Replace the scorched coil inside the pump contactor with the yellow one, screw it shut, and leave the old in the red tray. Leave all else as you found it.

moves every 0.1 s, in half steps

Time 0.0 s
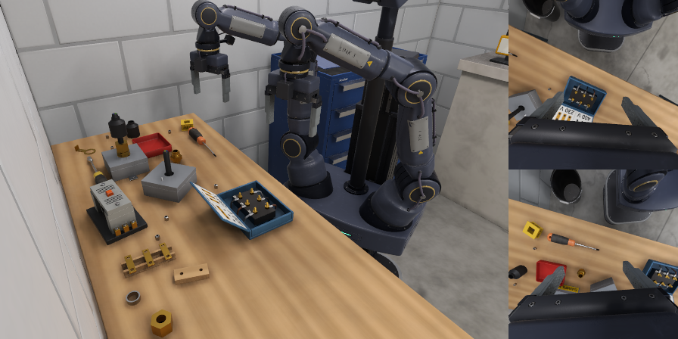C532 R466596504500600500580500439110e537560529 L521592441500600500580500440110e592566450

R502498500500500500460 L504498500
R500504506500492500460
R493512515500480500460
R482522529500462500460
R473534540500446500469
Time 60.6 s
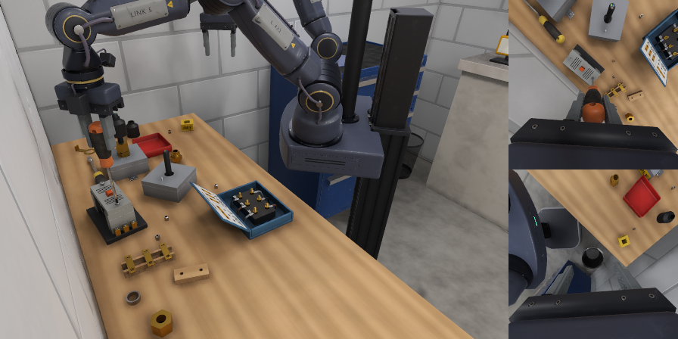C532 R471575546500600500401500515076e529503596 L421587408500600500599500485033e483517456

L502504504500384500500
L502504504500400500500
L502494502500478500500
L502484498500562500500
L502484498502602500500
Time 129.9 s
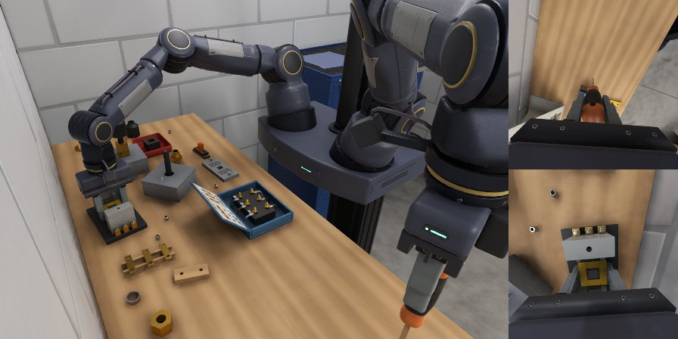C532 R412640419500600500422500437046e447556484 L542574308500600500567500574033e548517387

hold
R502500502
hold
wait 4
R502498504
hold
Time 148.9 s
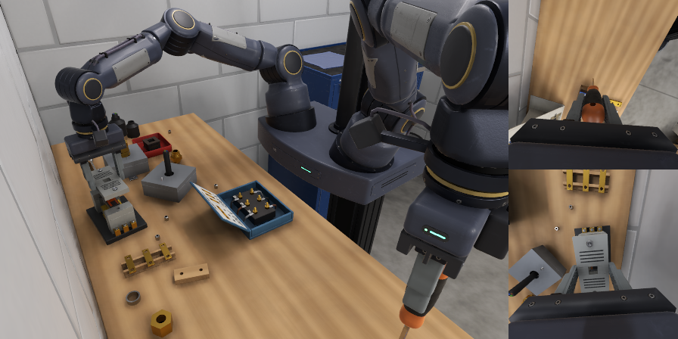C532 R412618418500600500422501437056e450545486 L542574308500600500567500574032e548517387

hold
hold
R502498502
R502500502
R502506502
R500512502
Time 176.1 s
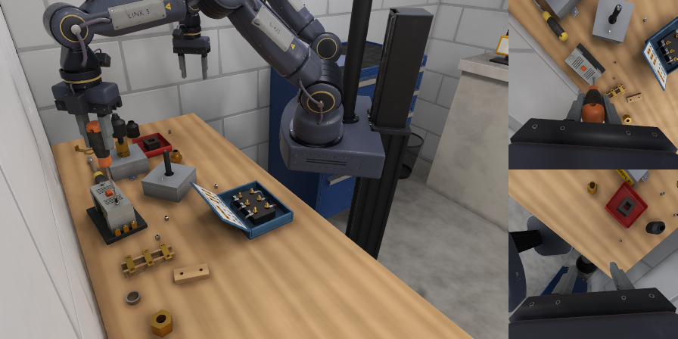C532 R449591538500600500402500519062e505517590 L420587408500600500596500472032e482519456

L502508502502612502500
L502508504502614500500e507496485
L502508504502616500500e507498486
L504508504500616500500
L504508504502616500500
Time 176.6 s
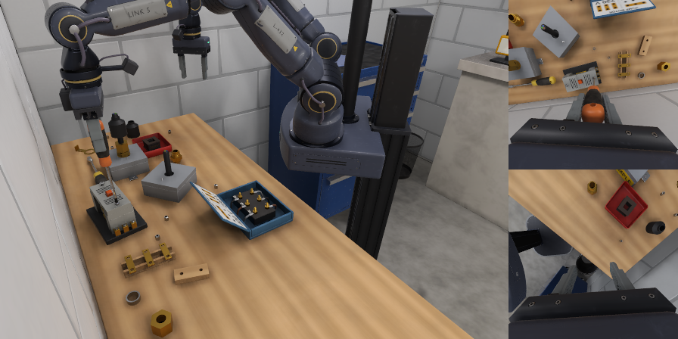C532 R449591538500600500402500519062e505517590 L420587409500600500523500403032e485516451

L504508502502614500500
L506508502502614500500
L506508502502614500500
L506508502500616500500
L504508500500614500500
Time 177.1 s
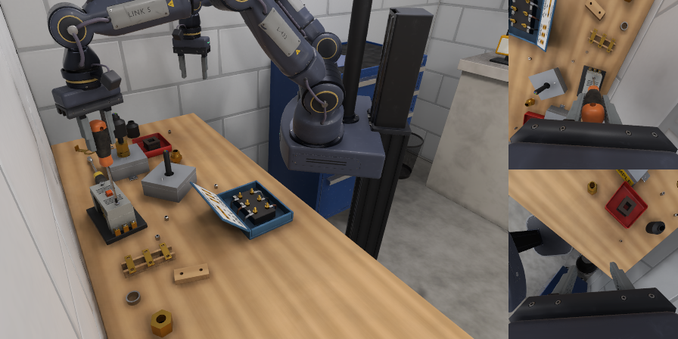C532 R449591538500600500402500519062e505517590 L420587409500600500427500432032e488515446

L504506500500602500500e503502488
L502496500502522500500
L502488502500438500500
L500486502500396500500
L502490502500390500500
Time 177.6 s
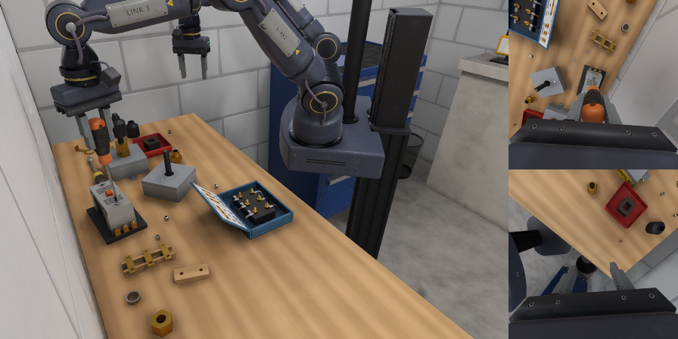C532 R449591538500600500402500519062e505517590 L420585409500600501446501416032e488515446

L502496502500390500500
L500496500500388500500
L500498500500388500500e482508521
L502498500500390500500
L502496500500390500500
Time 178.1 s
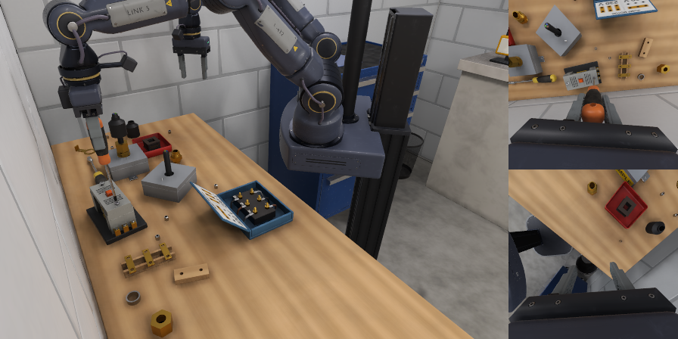C532 R449591538500600500402500519062e505517590 L420585408500600501547501412032e485516451

L504496498500388500500
L504498498500390500500
L504498500500388500500
L504498500500390500500e482514523
L504500500500390500500
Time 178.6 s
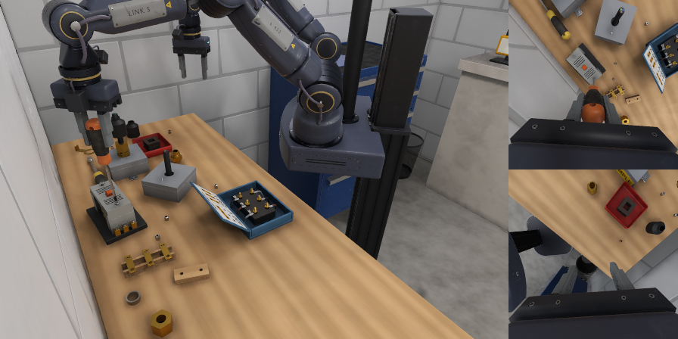C532 R449591538500600500402500519062e505517590 L420585408499600500600501497032e482518455

L504508500500390500500
L504516500500406500500
L504512502500480500500
L500508504500566500500
L500508504500604500500
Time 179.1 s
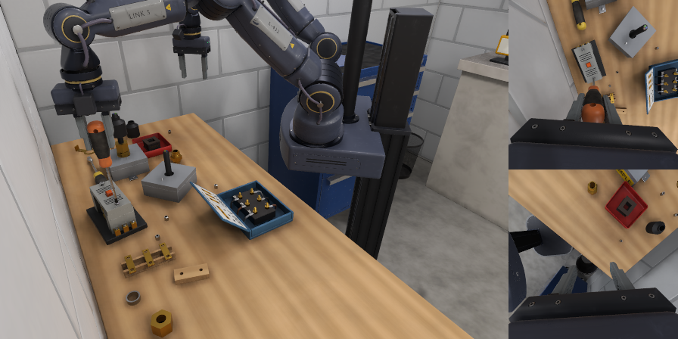C532 R449591538500600500402500519062e505517590 L420587408500600499599500513032e481519457

L500508502500614500500
L502508502502612500500e507496485
L502508502502612500500
L502508504502616500500
L504508504502616500500
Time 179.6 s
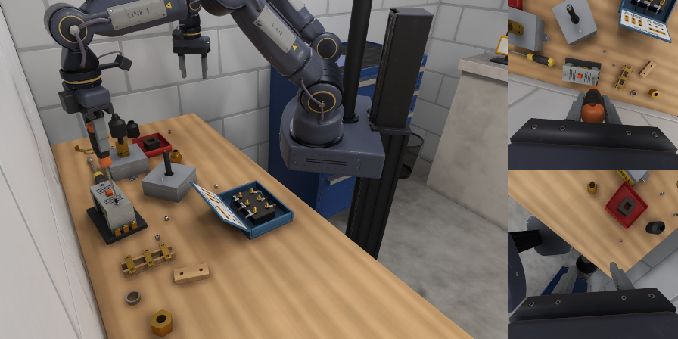C532 R449591538500600500402500519062e505517590 L420587408500600500560500420032e484517452

L504508502502614500500
L504508502502612500500
L504508502502614500500
L506508502500616500500e507498486
L506508502500616500500
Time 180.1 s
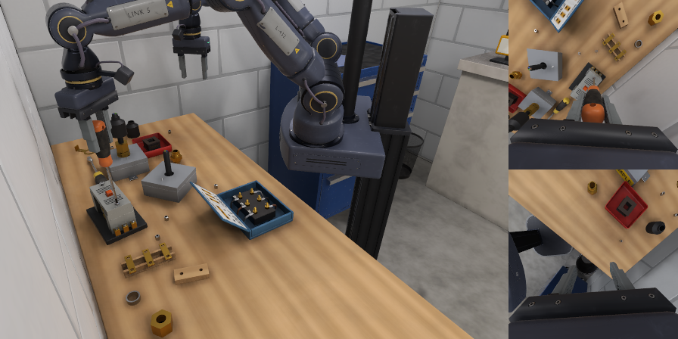C532 R449591538500600500402500519062e505517590 L420587409500600500461500408032e487516447

L506508500500614500500
L506508500500614500500
L504508500500608500500
L504508500500568500500
L502508500500528500500
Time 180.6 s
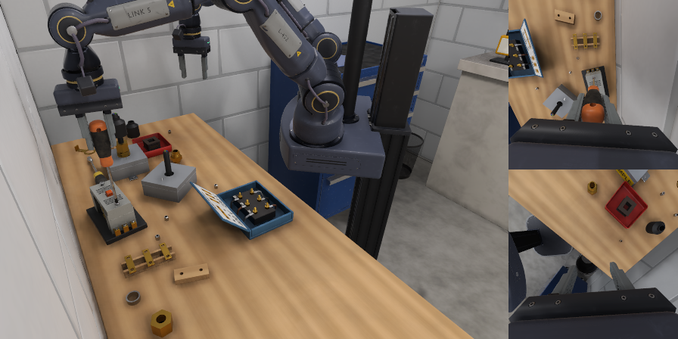C532 R449591538500600500402500519062e505517590 L421587409500600500406500465032e490515443

L502508500
hold
L502506500500494500500
L502496502500454500500
L502486502500412500500
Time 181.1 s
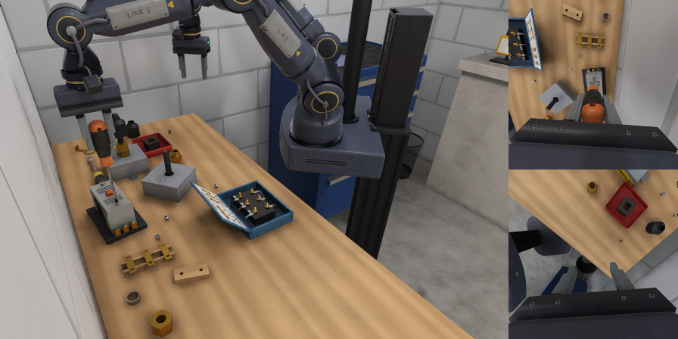C532 R449591538500600500402500519062e505517590 L420587409500600500417501444032e489515444

L500484502500396500500e488502521
L500490502500392500500e484504523
L500496502500390500500e485506519
L500498500500386500500
L500498500500388500500
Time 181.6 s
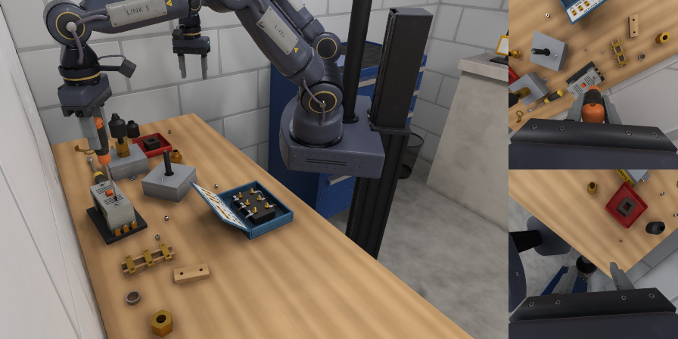C532 R449591538500600500402500519062e505517590 L420585409500600501506501400032e486516449

L502496500500390500500
L502498500500388500500
L502498500500390500500
L502498498500390500500
L504498498500388500500e482512521
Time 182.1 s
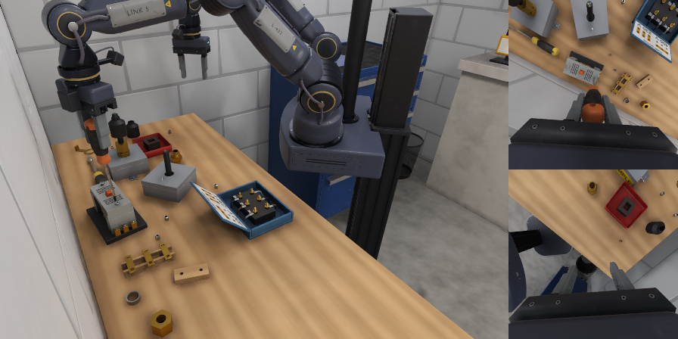C532 R449591538500600500402500519062e505517590 L419585408499600500590501456032e484517453

L504498498500388500500
L504498498500388500500
L506508500500388500500
L506516500500404500500
L502512502498482500500
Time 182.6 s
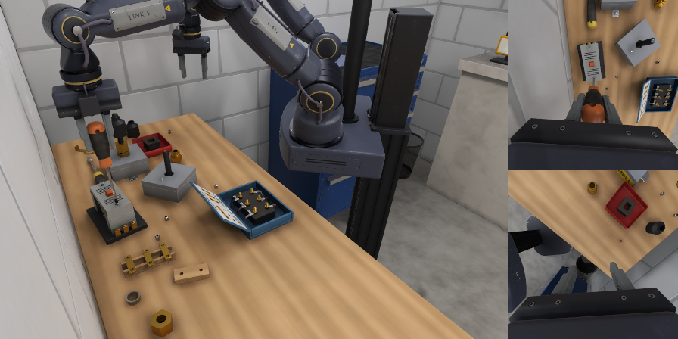C532 R449591538500600500402500519062e505517590 L420587407500600500590500544032e480520457

L500508504500566500500
L500508504500604500500e507498488
L500508504502612502500e507496486
L502508504502612500500
L502508504502614500500
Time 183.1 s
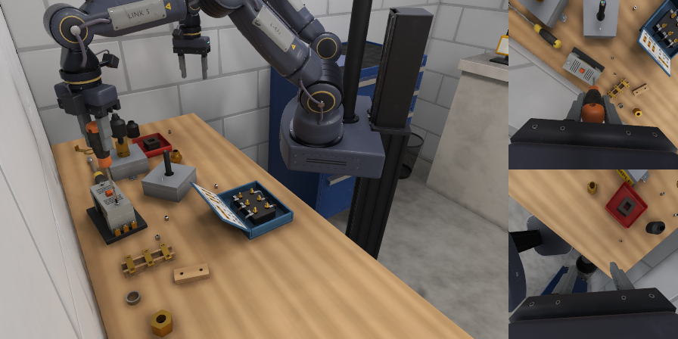C532 R449591538500600500402500519062e505517590 L420587408500600499588500452032e482518454

L502508504502614500500
L504508504502612500500
L504508504502612500500
L506508502502614500500
L506508502502614500500
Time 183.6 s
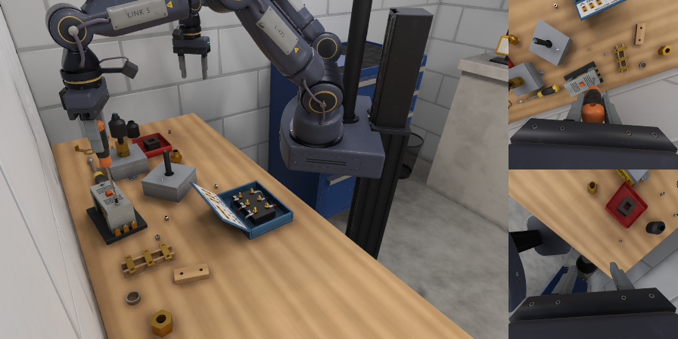C532 R449591538500600500402500519062e505517590 L420587409500600500501500400032e486516449

L506508502502614500500e507500486
L506508502500612500500
L506508502500616500500
L506508500500612500500
L504506498502600500500
